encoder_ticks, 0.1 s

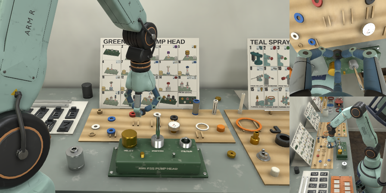R joints 31 15 119 6 39 93, 345 -214 101, 1 0 -100, -63 -77 0, 23, tips 0 -21 132, 17 9 132, -16 9 133. Torso joints 280. Base. Camera -334 -246 501, 89 3 -45, 3 -100 0
2405,2219,3398,2122,2494,3109,23,0,-21,132,17,9,132,-16,9,133,280,0,0,2048

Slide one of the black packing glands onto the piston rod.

2458,2161,3413,2121,2545,3060,8,0,-15,129,8,5,126,-7,4,126,280,0,0,2048
